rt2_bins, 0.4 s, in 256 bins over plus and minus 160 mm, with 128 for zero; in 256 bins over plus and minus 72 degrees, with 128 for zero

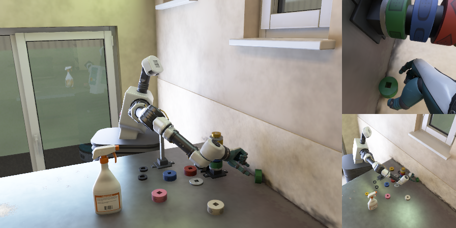R 607 -586 66, 79 -19 -59, 23 97 0, 49, tips 15 3 124, 15 90 125, 7 44 74, -10 40 66, -21 39 59. Base. Camera 295 -1776 665, -2 96 -27, 100 1 -3

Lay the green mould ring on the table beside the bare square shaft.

0 131 128 125 128 128 128 126 128 128 128 128 128 128 128 128 128 128 128 128 128 128 128 128 128 128
